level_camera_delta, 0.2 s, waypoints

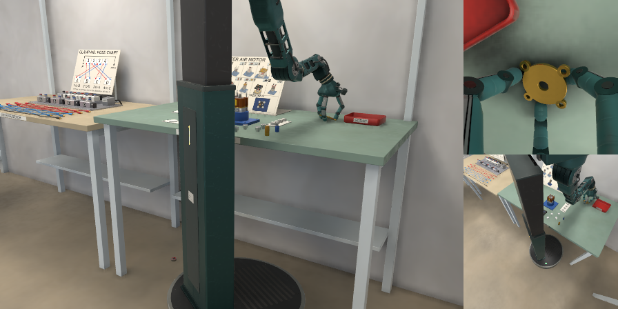R 428 300 1740, 0 100 0, -100 0 1, 52, tips 0 -35 153, 29 17 152, -29 17 152. Base. Camera 1166, 0 26 96, 100 0 0

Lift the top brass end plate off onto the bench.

R500501500500500500511t500497500i506504500m494504500 B500500500
